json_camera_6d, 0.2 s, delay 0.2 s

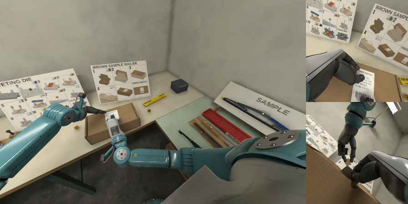R -228 106 576, -35 -13 93, -21 -95 -21, 0, tips 16 39 124, 22 49 125, 5 49 125. L -293 55 588, 62 17 77, 76 9 -64, 10, tips 15 -29 124, 15 -64 125, 7 -43 74. Base. Head -31 42. Camera 570, 0 -74 -67
{"right": {"position": [-0.228, 0.106, 0.576], "rotation": [-0.912, 0.272, -0.307, -0.213, -0.954, -0.213], "gripper": 0.000, "thumb": [0.016, 0.039, 0.124], "index": [0.022, 0.049, 0.125], "middle": [0.005, 0.049, 0.125]}, "left": {"position": [-0.293, 0.055, 0.588], "rotation": [0.181, -0.981, 0.074, 0.765, 0.094, -0.637], "gripper": 0.010, "thumb": [0.015, -0.029, 0.124], "index": [0.015, -0.064, 0.125], "middle": [0.007, -0.043, 0.074]}, "base": [0.000, 0.000, 0.000], "head": [-0.540, 0.732]}

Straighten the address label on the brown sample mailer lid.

{"right": {"position": [-0.228, 0.106, 0.576], "rotation": [-0.912, 0.272, -0.306, -0.213, -0.954, -0.211], "gripper": 0.000, "thumb": [0.021, 0.065, 0.112], "index": [0.019, 0.033, 0.117], "middle": [0.005, 0.039, 0.119]}, "left": {"position": [-0.255, 0.062, 0.616], "rotation": [0.192, -0.977, 0.096, 0.743, 0.081, -0.664], "gripper": 0.009, "thumb": [0.015, -0.029, 0.124], "index": [0.015, -0.064, 0.125], "middle": [0.007, -0.043, 0.074]}, "base": [0.000, 0.000, 0.000], "head": [-0.539, 0.732]}
